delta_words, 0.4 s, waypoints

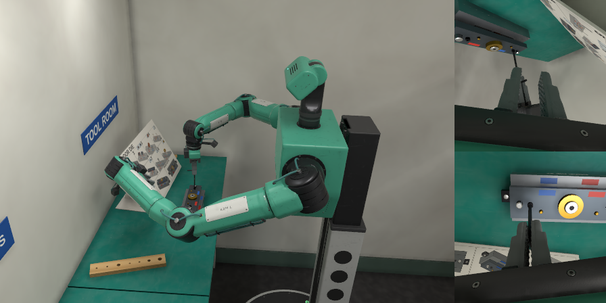R -125 921 1556, 0 100 0, 15 0 -99, 4. L -297 876 1401, 42 64 65, -61 -33 72, 22. Base. Camera 1071, 1 46 89, 100 -3 0

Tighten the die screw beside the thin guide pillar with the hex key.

R down 7 near 1 cw 14 close 4 L right 0 B500500500
